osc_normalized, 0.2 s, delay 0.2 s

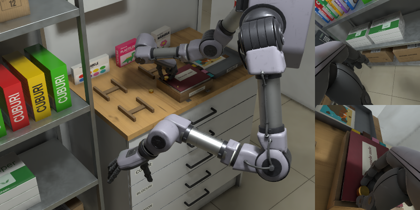R 423 -405 75, 0 0 -100, -86 -50 0, 17, tips 15 29 125, 22 62 125, 5 61 126, -12 43 56, -28 40 51. L 381 348 179, 0 0 -100, -100 0 0, 96, tips 15 12 123, 26 -105 124, 5 -106 125, -16 -106 122, -40 -102 103. Base. Camera 66 1365 1239, 18 -79 -59, -98 -22 0

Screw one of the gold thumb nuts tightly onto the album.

[0.002, 0.000, -0.001, 0.015, -0.002, 0.655, 0.41, 0.000, -0.031, -0.007, 0.007, 0.034, 0.000, 0.000, 0.050, -0.005, -0.001, -0.007, 0.013, -0.001, -0.007, 0.013, 0.000, 0.000, 0.000, 0.000, 0.000, 0.000, -1.00, 0.000, 0.000, 0.000, 0.000, 0.000, 0.000, 0.000, 0.000, 0.000, 0.000, 0.000, 0.000, 0.000, 0.000, 0.000, 0.000, 0.000, 0.000]
